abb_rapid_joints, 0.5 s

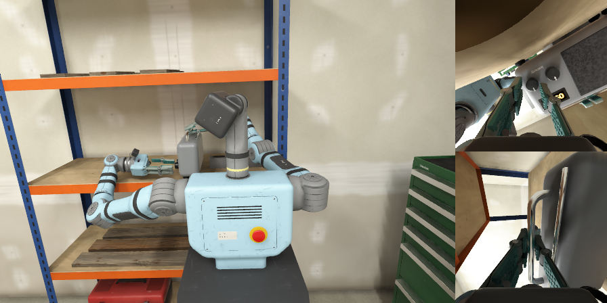R joints 96 -23 36 66 -86 45, 475 201 1132, -6 95 -30, 1 -30 -95, 11. L joints 35 60 86 145 -94 92, 362 278 1005, 4 -100 -8, 87 0 50, 33. Torso joints 143. Camera -669 10 1330, 97 2 -26, 1 -100 -4
T_ROB_R: MoveAbsJ [95.7,-22.5,35.5,66.3,-86.4,45.2], vmax, fine, tool0;
T_ROB_R: g_MoveTo 10.7;
T_ROB_L: MoveAbsJ [34.7,60.4,85.6,145.3,-94.3,92.2], vmax, fine, tool0;
T_ROB_L: g_MoveTo 33.0;
Set_torso [142.6];

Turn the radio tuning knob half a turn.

T_ROB_R: MoveAbsJ [95.7,-22.5,35.7,66.4,-86.4,45.5], vmax, fine, tool0;
T_ROB_R: g_MoveTo 0.0;
T_ROB_L: MoveAbsJ [33.7,59.8,89.1,144.9,-91.2,93.2], vmax, fine, tool0;
